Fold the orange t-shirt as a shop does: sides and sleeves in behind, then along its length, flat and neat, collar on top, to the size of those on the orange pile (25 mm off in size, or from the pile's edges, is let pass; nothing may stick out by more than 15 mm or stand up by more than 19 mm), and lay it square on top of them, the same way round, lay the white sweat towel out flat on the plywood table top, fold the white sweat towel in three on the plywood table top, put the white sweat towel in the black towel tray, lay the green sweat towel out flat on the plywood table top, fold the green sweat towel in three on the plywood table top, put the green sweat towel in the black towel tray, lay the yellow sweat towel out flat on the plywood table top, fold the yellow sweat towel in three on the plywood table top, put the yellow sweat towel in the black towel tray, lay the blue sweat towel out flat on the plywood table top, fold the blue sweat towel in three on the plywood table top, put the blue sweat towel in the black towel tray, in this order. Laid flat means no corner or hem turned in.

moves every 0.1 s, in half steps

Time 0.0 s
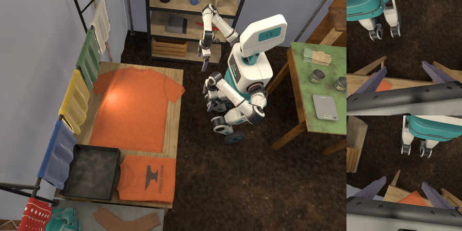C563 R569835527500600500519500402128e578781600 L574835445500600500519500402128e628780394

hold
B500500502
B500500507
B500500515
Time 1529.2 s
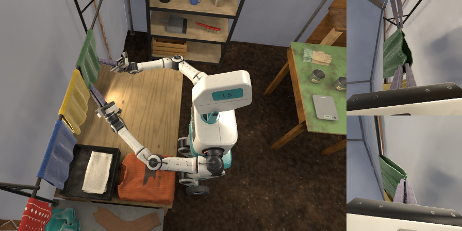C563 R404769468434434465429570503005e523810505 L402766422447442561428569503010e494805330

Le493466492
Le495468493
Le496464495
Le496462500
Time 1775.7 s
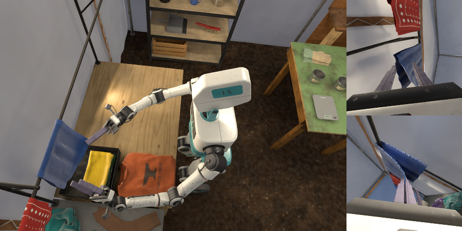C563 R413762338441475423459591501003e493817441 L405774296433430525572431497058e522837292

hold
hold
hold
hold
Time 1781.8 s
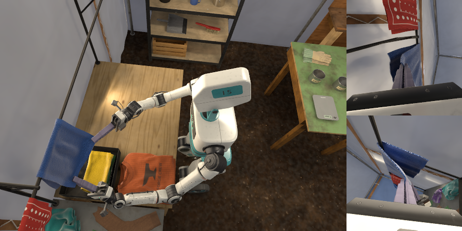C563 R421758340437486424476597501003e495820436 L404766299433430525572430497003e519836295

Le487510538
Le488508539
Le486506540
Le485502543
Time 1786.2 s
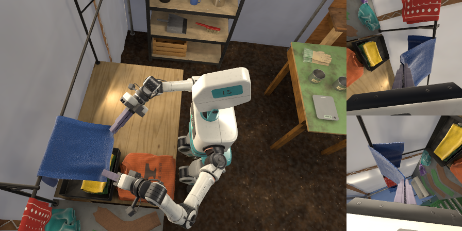C563 R446738344438537431553585498003e489777430 L445738300421550536447415502003e528772263

B499500499
B490500496
B475500490
B459501483
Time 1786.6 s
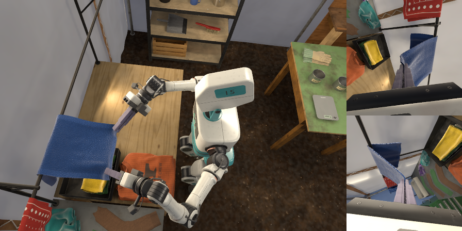C563 R451738347437537432554584497003e494777432 L449738303422550538447415503003e531772264

B449501479
L505498502 B446501478
B451501479
B462501483
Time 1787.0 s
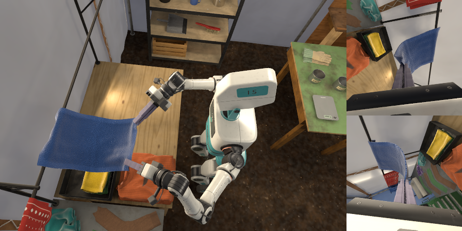C563 R473737356433537436553585494003e519777438 L467738312424550542448415507003e545772268

L497502497 B477500490
hold
hold
hold
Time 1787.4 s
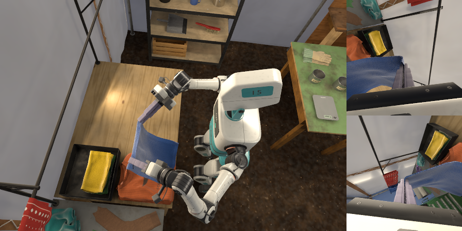C563 R475738358432537437553585493003e526777439 L469738313425550543447415507003e549772269

hold
hold
hold
hold
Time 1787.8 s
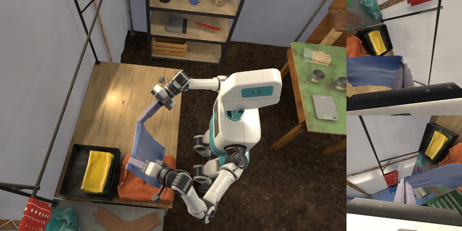C563 R475738357432537437553585493003e526777439 L469738313425550543447415507003e549772269

hold
R499500513 L501500513
R495500526500498500500 L500500526500498500500
R493500535 L499500535500496500500
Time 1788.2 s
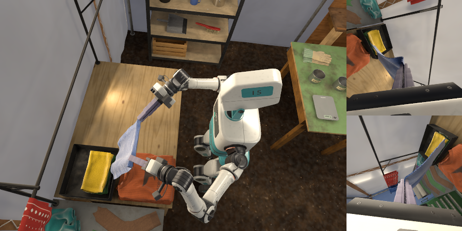C563 R475738361433537436553585494003e525778441 L469738317424550542448415506003e548772269

R493500537500498500500 L500500537500496500500
R494502539 L501500539498496501500
R493502542502498499500 L498502542
R488502546502496499500 L496502545500496500500
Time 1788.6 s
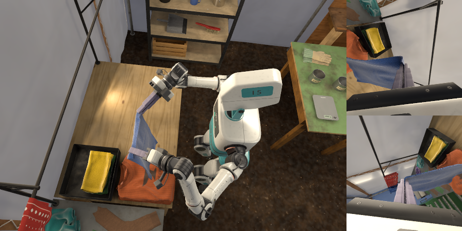C563 R473738370433537435553585495003e525779446 L469738326423550540448415506003e546771272

R487502548 L495502547500494500500
R488502550500498500500 L494502550500494500500
R489502552501498502500 L495502552500496500500
R488504555501496502500 L494502554500496500500
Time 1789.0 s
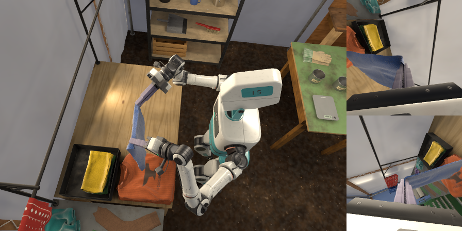C563 R470738381435537434552585497003e525782453 L468739336421549537448415503003e542769276

R486504555 L492502555500494500500
R485504558500498500500 L491502558
R485504558 L489504558501498502500
R484504562503500501500 L488504561500498504500
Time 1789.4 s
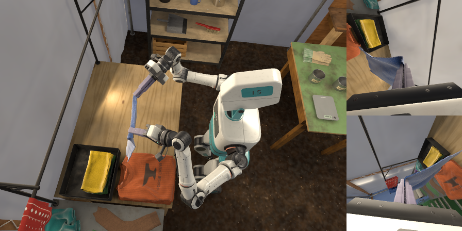C563 R467739394435537433551586498003e526784461 L465739349420548534449414502003e537766283

R483504565503502503500e506512530 L488504565
R482504568 L486504568501500502500
R484506567501502502500 L484506567501500502500
R482508563501502502500 L481506564
